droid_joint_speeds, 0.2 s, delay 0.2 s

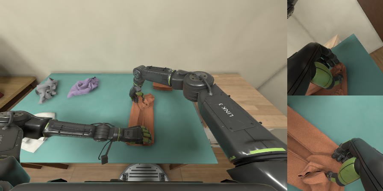R joints 86 -2 -106 51 105 -67 -39, 533 28 840, -2 -44 -90, 2 90 -44, 34, tips 15 22 124, 21 72 125, 4 71 125, -13 72 121, -28 74 109. L joints 65 50 -114 125 40 5 10, 257 -8 831, 2 -57 -82, -3 82 -57, 27, tips 15 -26 124, 21 -68 126, 4 -68 125, -12 -68 122, -28 -70 109. Torso joints 400. Base. Head 0 48. Camera 102 2 1368, 67 0 -74, 0 -100 0

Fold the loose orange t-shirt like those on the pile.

[0.01, 0.08, 0.04, 0.11, 0.00, 0.06, 0.01, 0.64, 0.000, 0.000, 0.000, 0.000, 0.000, 0.000, 0.000, 0.000, 0.000, 0.000, 0.000, 0.000, 0.000, 0.000, 0.000, 0.02, 0.01, -0.02, 0.00, 0.00, 0.01, 0.00, 0.72, 0.000, 0.000, 0.000, 0.000, 0.000, 0.000, 0.000, 0.000, 0.000, 0.000, 0.000, 0.000, 0.000, 0.000, 0.000, 0.000, 0.000, 0.000, 0.00, 0.00, 0.00]
